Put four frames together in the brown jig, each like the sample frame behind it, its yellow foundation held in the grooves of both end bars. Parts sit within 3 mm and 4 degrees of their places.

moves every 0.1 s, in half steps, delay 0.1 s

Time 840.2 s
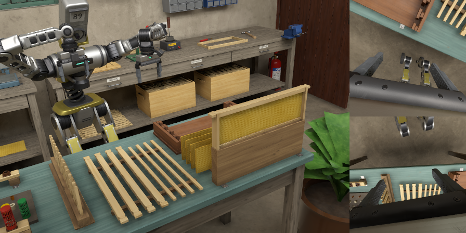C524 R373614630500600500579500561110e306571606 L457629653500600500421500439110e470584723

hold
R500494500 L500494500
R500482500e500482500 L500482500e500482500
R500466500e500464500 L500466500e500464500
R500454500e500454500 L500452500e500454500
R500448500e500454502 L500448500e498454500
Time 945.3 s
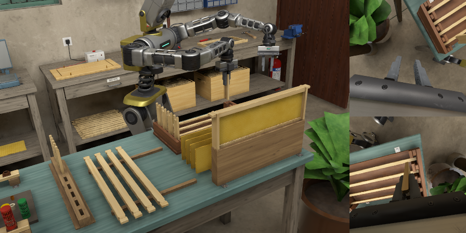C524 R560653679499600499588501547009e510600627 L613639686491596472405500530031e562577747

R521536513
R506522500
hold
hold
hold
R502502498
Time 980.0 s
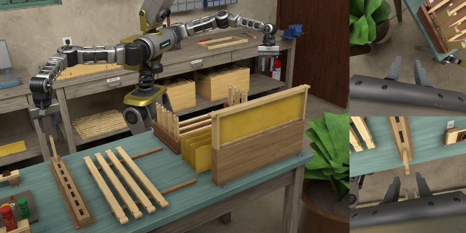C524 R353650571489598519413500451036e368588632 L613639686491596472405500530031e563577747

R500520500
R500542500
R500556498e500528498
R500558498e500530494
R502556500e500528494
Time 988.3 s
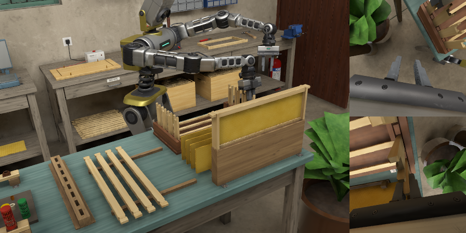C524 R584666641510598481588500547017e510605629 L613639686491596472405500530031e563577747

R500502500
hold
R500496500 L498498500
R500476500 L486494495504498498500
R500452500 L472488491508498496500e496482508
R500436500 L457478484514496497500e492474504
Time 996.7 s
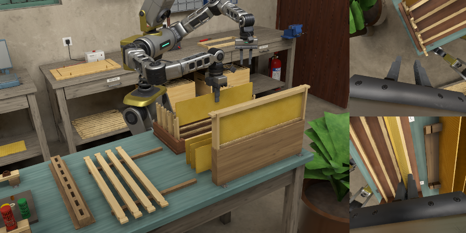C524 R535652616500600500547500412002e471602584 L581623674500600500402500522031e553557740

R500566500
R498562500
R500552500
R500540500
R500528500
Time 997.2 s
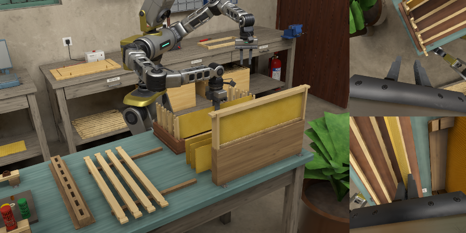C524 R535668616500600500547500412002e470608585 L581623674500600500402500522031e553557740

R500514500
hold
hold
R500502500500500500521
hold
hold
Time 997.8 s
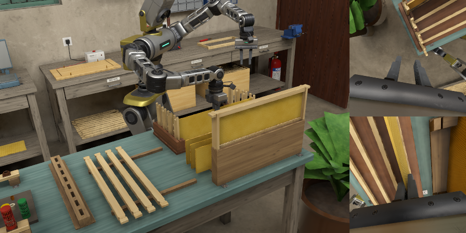C524 R535669616500600500547500412023e470609585 L581623674500600500402500522031e553557740

hold
R500494502 L498500498
R500474500 L495500484500504500500
R500448500 L488500467500510500500
R498434494 L481500449500516500500
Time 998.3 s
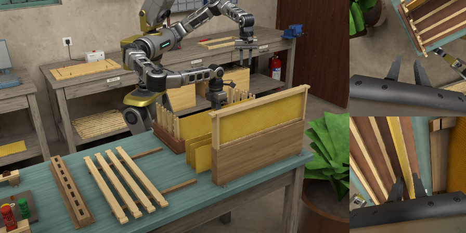C524 R535664616500600500547500412023e470607585 L580623671500600500403500525031e553558737

R495432486 L477500435500518500500
R484444453500504500500e471468485 L476500429500518500500
R472460419500510500500 L477502435500516500500
R465474398500514500500 L481500449
R465482394500514502500 L488500465
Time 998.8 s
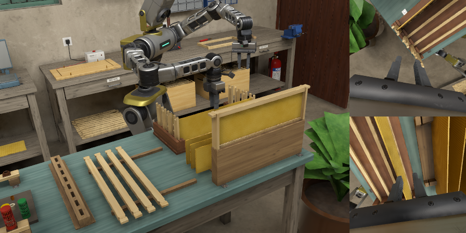C524 R530651600501600500541499409023e460600580 L574624654500600501408499538031e550561722

R467490394500514502500 L495500484
R469500394500516500500
R469514394500514500500
R473520401500512500500
R482520423
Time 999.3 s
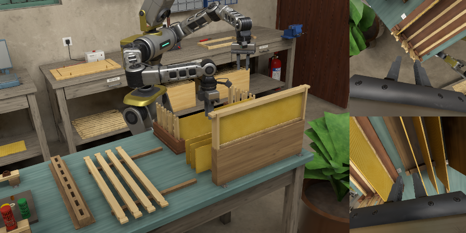C524 R522652572500600501529501404023e450600578 L573624652500600500408499538031e549562720

R489518449498502500500
R495510476
hold
hold
hold
hold
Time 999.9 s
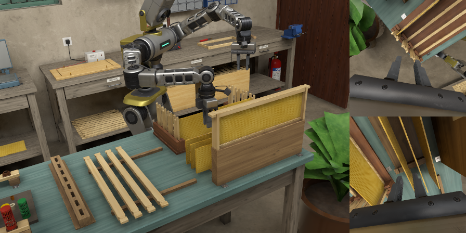C524 R520654565500600500528500404023e449601578 L573624652500600500407500538031e549562720

B500500501
B500500511
B500500529
R502500502 L502500502 B500500545
R504500504 B500500552
B500500547
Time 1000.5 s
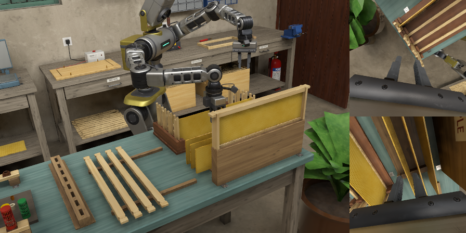C524 R534654573500600500537500407023e464601578 L578624664500600500404500529031e547562731

B500500533
R498500496
R496500496 L498500496
hold
hold
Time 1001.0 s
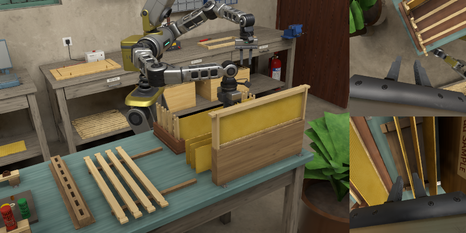C524 R544654579500600500544500410023e471601579 L581624674500600500402500521031e546562736

hold
R502522500
R502546500
R500560502
R500562502
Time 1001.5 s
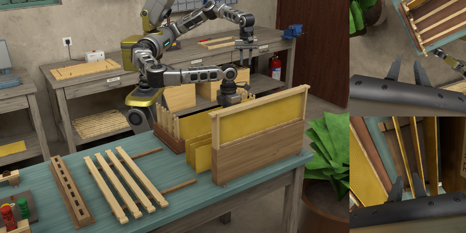C524 R544660579500600500544500410023e472603579 L581624673500600500402500521031e546562736

R500560500
R500556498
R500544500
R500532500
R500518500
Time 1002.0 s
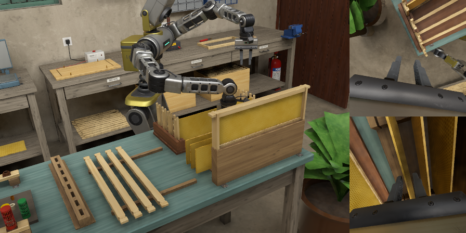C524 R544674579500600500544500410023e473608580 L581624674500600500402500521031e546562736

R500508500
R500504500
R500502500
hold
R500498500500500500476
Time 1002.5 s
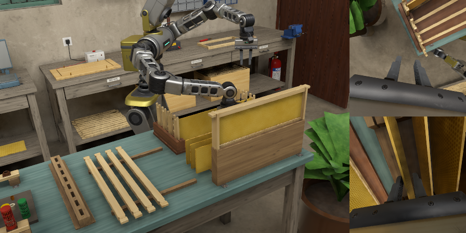C524 R544677579500600500544500410023e473609581 L581624674500600500402500521031e546562736

hold
R500500500
hold
hold
hold
R500476500
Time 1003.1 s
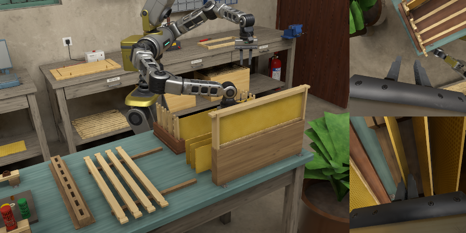C524 R544676579500600500544500410002e473608581 L581624674500600500402500521031e546562736

R500452500
R500434502
R498428506
R493418520
R488412535
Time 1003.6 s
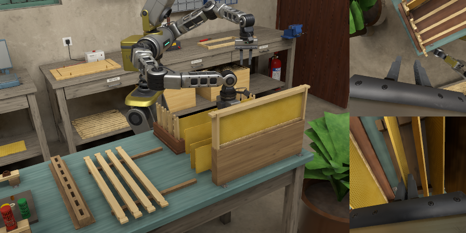C524 R543659581500600500544500410002e471603579 L581624673500600500402499521031e546562736

R484412549500498500500
R481416559
R481424565
R480430573e506474500
R478436579502498500500e510476504
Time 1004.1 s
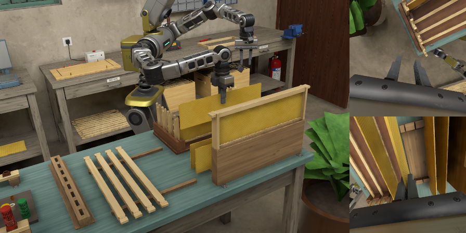C524 R538638597500600499545499411002e470596578 L581624673499600500402499521031e546562736

R476444583e514480505
R472462587500498502500e516488505
R469478593e522490507
R471494595e528496509
R474508587502498500500e526500509
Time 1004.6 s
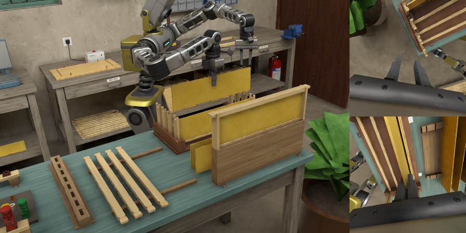C524 R531628621500600499546499411002e475593580 L581623674500600500402500521031e546562736

R483524557e518506507
R493530524
R498520504
hold
hold
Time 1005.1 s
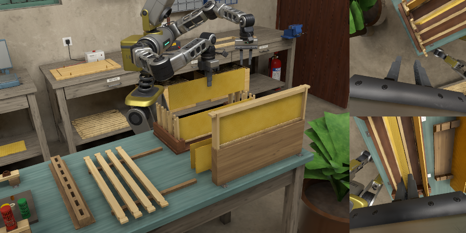C524 R528633629500600500547500412002e477594581 L581624674500600500402500521031e546562736

hold
R502504500
R502510500
R502518500
R502526500
R500530500
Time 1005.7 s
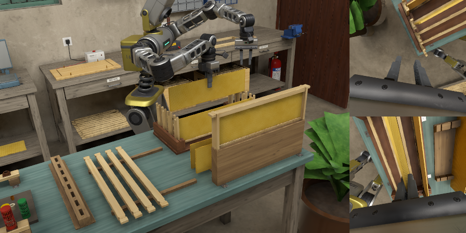C524 R529636629500600500547500412002e477596581 L581624674500600500402500521031e546562736

R500530500
R500534500
R500542500
R500552500
R500562500
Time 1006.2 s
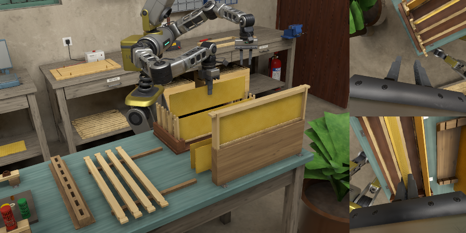C524 R529647629500600500547500412002e476600580 L581624674500600500402500521031e546562736

R500568500
R500566500
R500560500
R500552500
R498540500
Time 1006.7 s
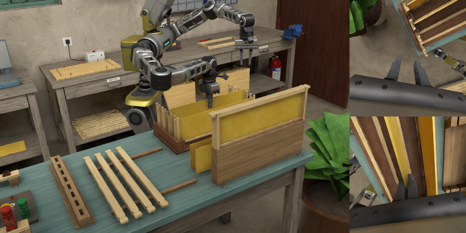C524 R529664629500600500547500412002e475607581 L581624674500600500402500521031e546562736

R500528500
R500514500
hold
hold
R500502500500500500521
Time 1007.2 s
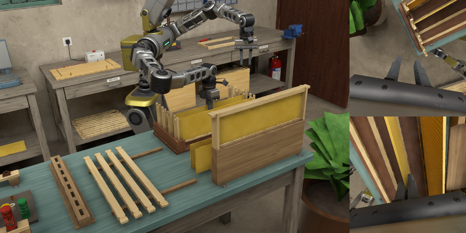C524 R529669629500600500547500412002e475609581 L581624674500600500402500521031e546562736

hold
R500502500
hold
R500486500
R500462500e498478494
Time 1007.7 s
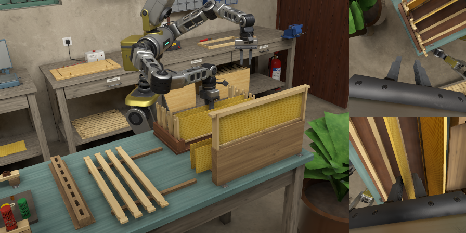C524 R529668629500600500547500412023e475608581 L581624674500600500402499521031e546562736

R500442498
R500434496
R509438476
R521448441
R530464413
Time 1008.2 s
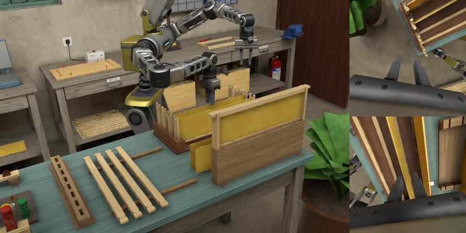C524 R531653623500600500547500412023e473601580 L581624674500600500402500521031e546562736

R533476402
R535488398500502500500
R535500398 L500500500
R533510398498502500500
R533516398
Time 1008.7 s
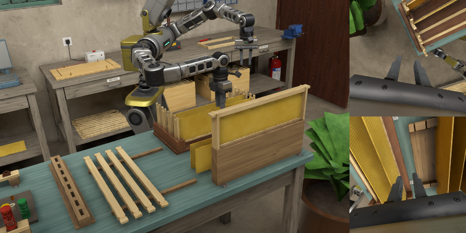C524 R540650595500600500546500411023e470600579 L581624674500600500402500521031e546562736

R535522400
R535528404498502500500
R530530419
R523526441
R514518465
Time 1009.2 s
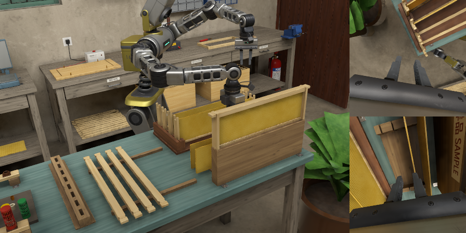C524 R548657572499600500545500411023e476602581 L581624673500600500402500521031e546562736

R505510486
hold
hold
hold
R502526500
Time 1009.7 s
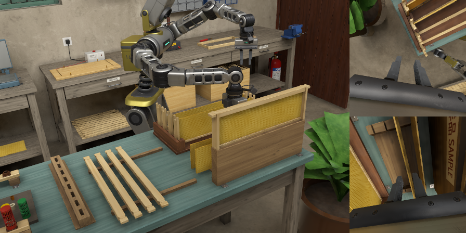C524 R549658571500600499545500411023e477602581 L581624673500600500402500521031e546562736

R502552500
R500566500
R500564500
R500554500
R500540500e504510504
